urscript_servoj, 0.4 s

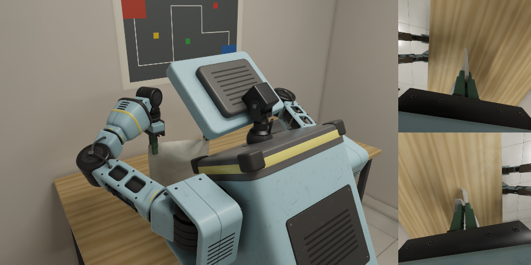R joints 135 27 -88 88 -74 101 153, 519 -119 296, 1 0 -100, -100 0 -1, 6. L joints 123 25 -70 87 96 -113 -26, 522 124 303, -1 0 -100, 100 0 -1, 3. Torso joints 409. Base. Camera -377 532 779, 76 -52 -39, -57 -82 -2
servoj([2.3484, 0.4645, -1.5295, 1.5407, -1.2970, 1.7603, 2.6789]) # right
rq_move(242) # right
servoj([2.1461, 0.4281, -1.2140, 1.5101, 1.6685, -1.9793, -0.4513]) # left
rq_move(248) # left
set_torso([0.409])
set_base([0.000, 0.000, 0.0000])

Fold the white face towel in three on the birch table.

servoj([2.3601, 0.4810, -1.5590, 1.5512, -1.2850, 1.7399, 2.6667]) # right
rq_move(239) # right
servoj([2.1798, 0.4573, -1.2780, 1.5232, 1.7075, -1.9337, -0.4615]) # left
rq_move(255) # left
set_torso([0.410])
